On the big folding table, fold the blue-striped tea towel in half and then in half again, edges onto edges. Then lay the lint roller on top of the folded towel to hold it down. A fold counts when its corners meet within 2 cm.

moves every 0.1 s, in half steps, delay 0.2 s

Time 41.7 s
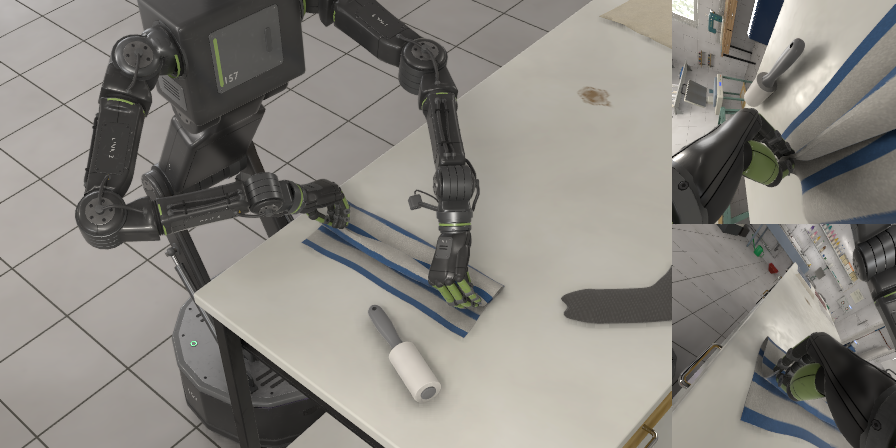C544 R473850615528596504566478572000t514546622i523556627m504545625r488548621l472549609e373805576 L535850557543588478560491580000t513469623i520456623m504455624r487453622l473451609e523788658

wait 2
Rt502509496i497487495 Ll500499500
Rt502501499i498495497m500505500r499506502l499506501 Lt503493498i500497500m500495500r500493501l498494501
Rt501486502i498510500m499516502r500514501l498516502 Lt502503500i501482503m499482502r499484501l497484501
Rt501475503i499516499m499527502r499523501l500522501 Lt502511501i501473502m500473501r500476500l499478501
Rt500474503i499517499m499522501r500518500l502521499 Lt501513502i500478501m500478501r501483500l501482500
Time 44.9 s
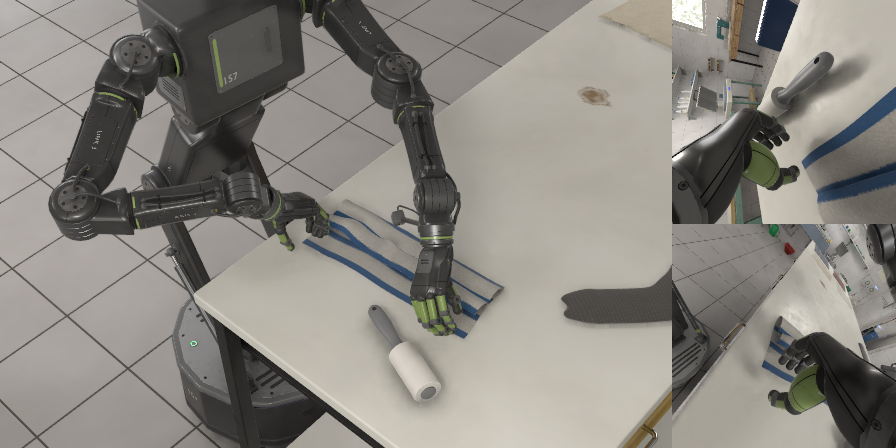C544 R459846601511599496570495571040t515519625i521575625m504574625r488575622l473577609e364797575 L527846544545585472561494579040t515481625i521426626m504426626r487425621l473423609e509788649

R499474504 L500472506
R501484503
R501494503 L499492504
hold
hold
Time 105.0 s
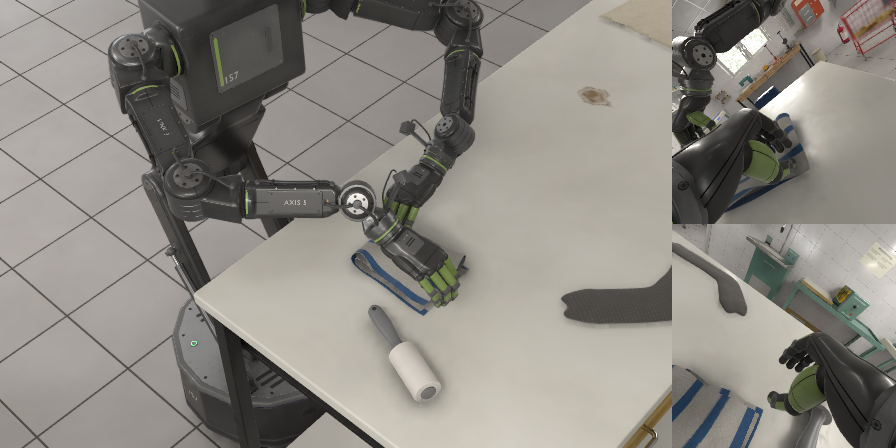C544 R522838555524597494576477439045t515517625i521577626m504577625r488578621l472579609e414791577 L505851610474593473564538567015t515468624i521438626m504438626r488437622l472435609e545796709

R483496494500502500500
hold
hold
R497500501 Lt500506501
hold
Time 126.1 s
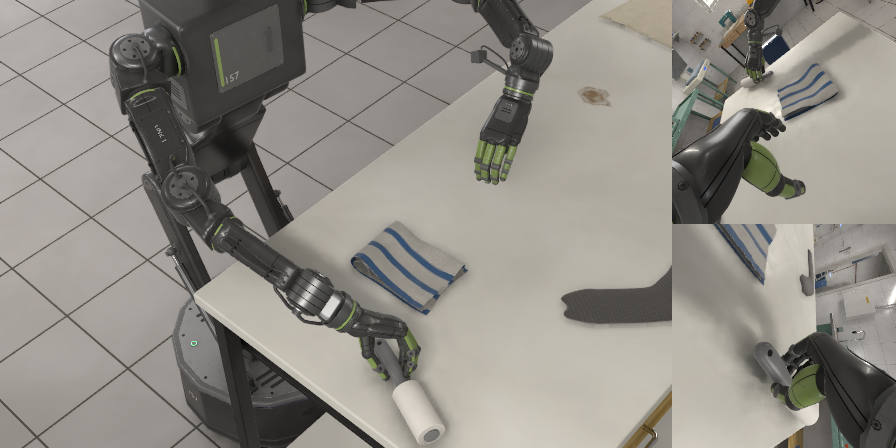C544 R502852520522586455592498540017t516530624i522560625m503563625r488558622l472559609e414795578 L555823624500600500556500583080t515501624i521406625m504406625r488405621l472404607e549772714

Rt500517495
Rt499516495i499491497m500494498
R497494503t499515495r500499500
R496484505t499515496i500492498
R495472507t499514496
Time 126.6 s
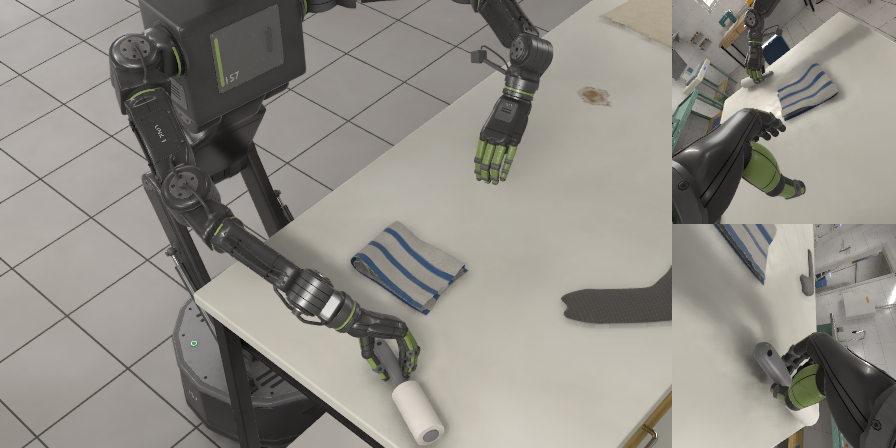C544 R502852520522586455592498540017t516529624i521561625m504563626r487558621l472558609e414795578 L555823624500600500556500583080t515501624i521406625m504406625r488405621l472404607e549772714

R495460509t499515496e483478487
R494454511
R494452517t499513497i499494498r500498499
R495454524
R499454532t499511497i499495498r500499500
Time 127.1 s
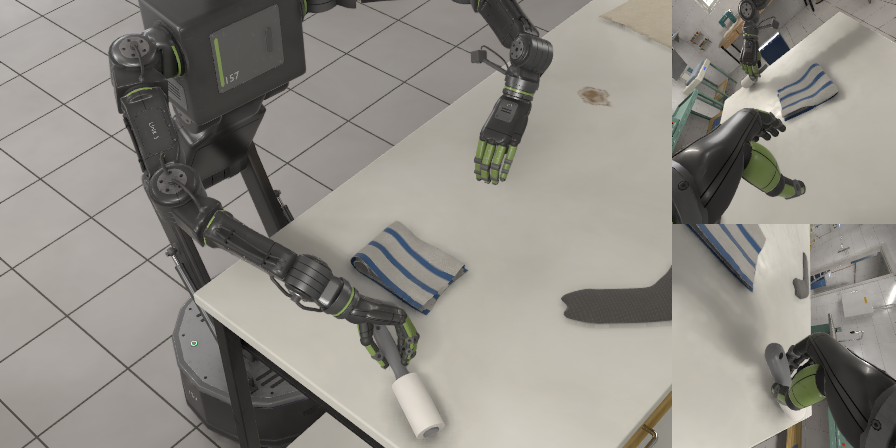C544 R501844522521586455592498539017t515530624i521559625m504564626r488557621l472558609e409791575 L555823624500600500556500583080t515501624i521406625m504406625r488405621l472404607e549772714

R499460538t499510497i500496499
R498468535t499509497i500498499
R497476526
R499486515m501492497
R498494506t499510497m501491496r500499500
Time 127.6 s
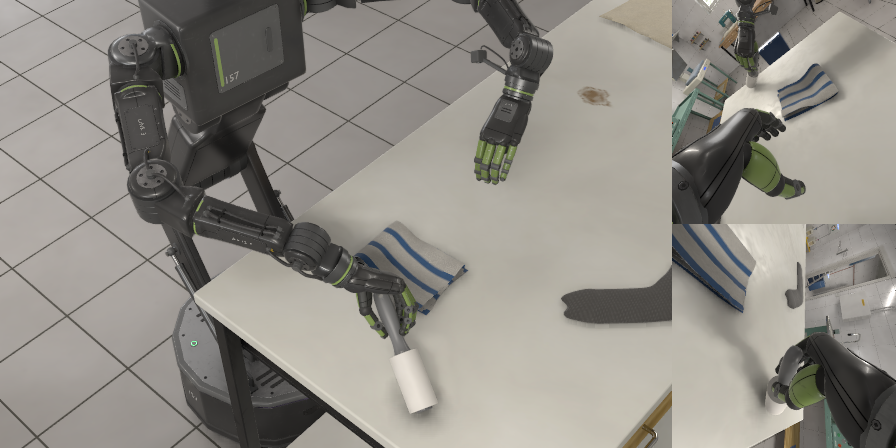C544 R501834530521586454592498539014t515531624i521557624m504564626r487556621l472558609e402786572 L555823624500600500556500583080t515501624i521406625m504406625r488405621l472404607e549772714

Rt499511497i500497500
Rt499512497m501490496
Rt499513496i500496499m501489496r500499500l500499500
hold
R497498503t498511497i500498499m500491497
Rt498510498i500499500r500499500
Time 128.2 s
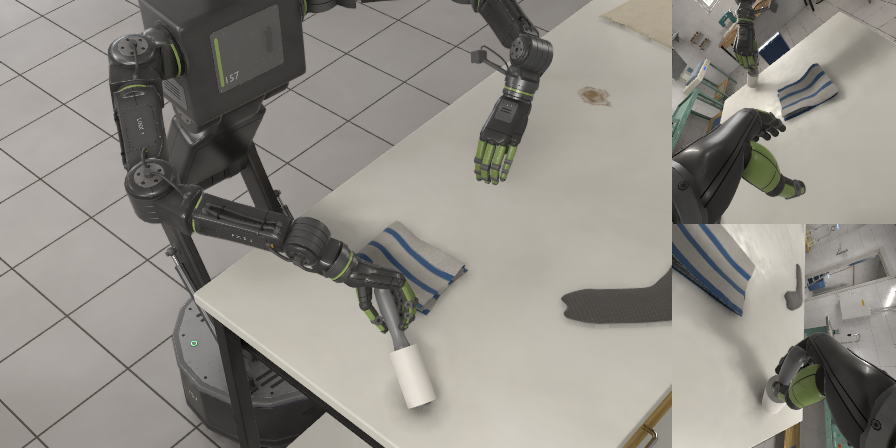C544 R501833531521586455592498539014t515532624i521556625m504565626r487555621l472558609e401785571 L555823624500600500556500583080t515501624i521406625m504406625r488405621l472404607e549772714

Rt498509498
Rt498508498i500499500m501491497
Rt498506498i499500500m501492497
Rt498504499i500501500m500493497
R493498508t498503499i500502500
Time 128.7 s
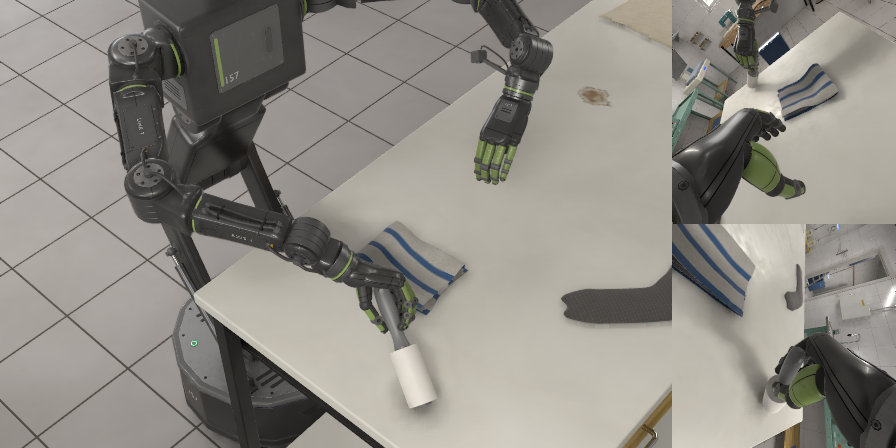C544 R501833531521586455592498539014t515531624i521557625m504565626r488554621l472557609e400785571 L555823624500600500556500583080t515501624i521406625m504406625r488405621l472404607e549772714

R482502519498498499500t499503499m500494498r500501500
R471506532496496499500t499503499i500499500e460502494
R461510543497494497500t499506498i500497499m501493497e445498493
R454510549495494496500t499508498i500496499
R454512551494494498500
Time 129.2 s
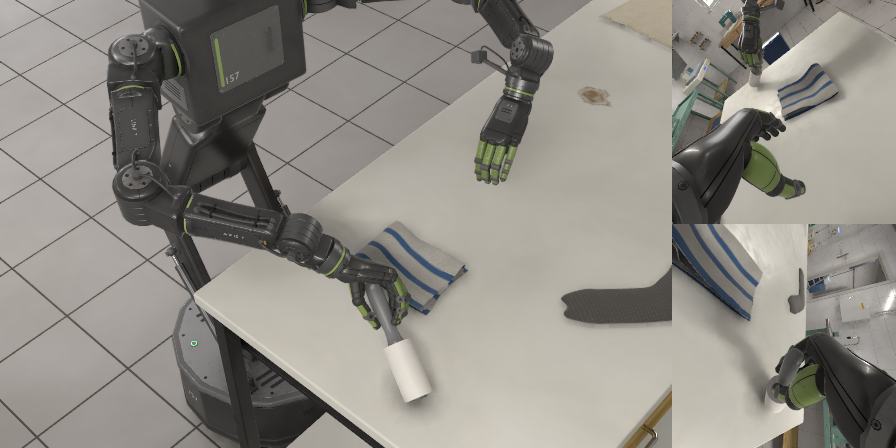C544 R497835536523586454591498541016t514529624i521558625m504564626r487554621l472557609e395785570 L555823624500600500556500583080t515501624i521406625m504406625r488405621l472404607e549772714

R456516550494494498500t499509498m500492497
R457520546495494496500
R461522543495494496500
R463522542492494497500m501493498
R464524540492496497500t499508498
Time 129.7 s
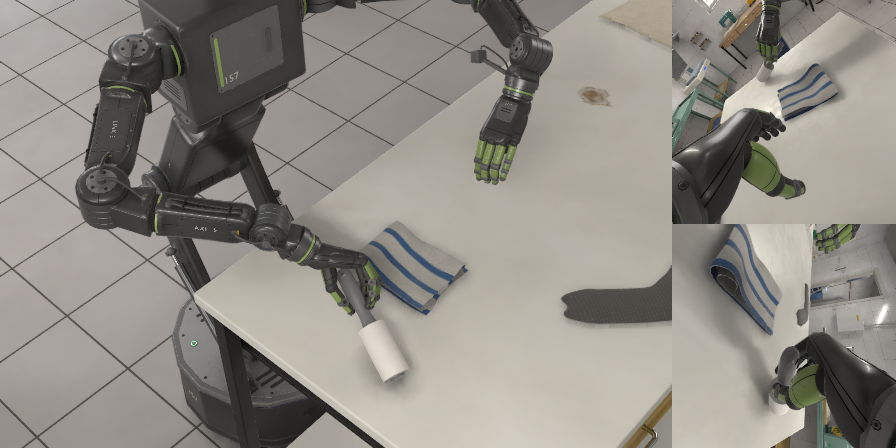C544 R486839549529582451589497546015t514530624i521556624m503564626r487555621l472557609e379786570 L555823624500600500556500583080t515501624i521406625m504406625r488405621l472404607e549772714

R465524538493496495500t499507499m501494498
R467524537495494496500i499499500
R470524534495496496500t500505499i499500500
R474524529494498498500t500503499i500501500m500496499
R478522526496498499500
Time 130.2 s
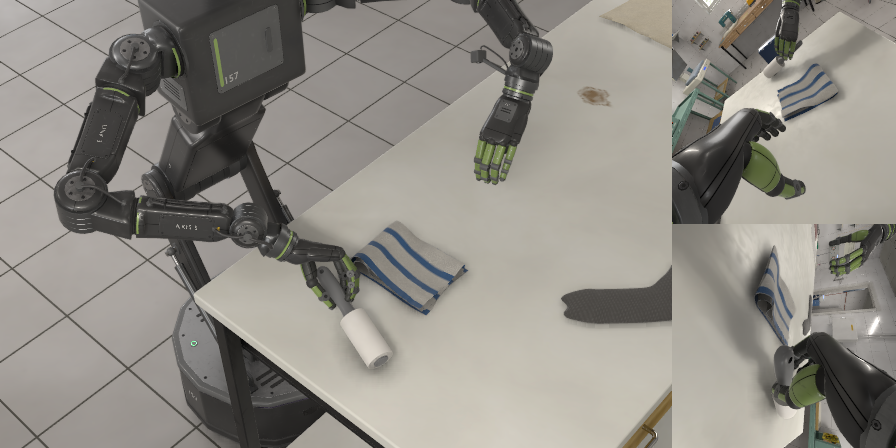C544 R477846559534578447586497551015t514529625i521556625m504563626r487555621l472557609e368791572 L555823624500600500556500583080t515501624i521406625m504406625r488405621l472404607e549772714

R480520520496500499500r500501501
R483520517496500499500
R487514512t500505499
R493504506r500499499
hold
